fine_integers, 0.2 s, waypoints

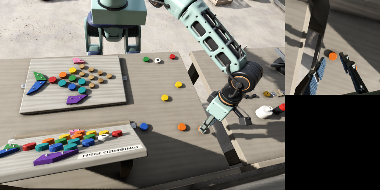R 657 349 58, 8 7 -99, 55 -83 -1, 48. Base. Camera 868 -23 639, -53 18 -83, 14 98 13
65694,34851,5805,-29667,-8972,-1533,4837,0,0,0

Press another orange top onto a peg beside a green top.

65891,34972,5814,-29637,-8968,-1699,4837,-10,8,0
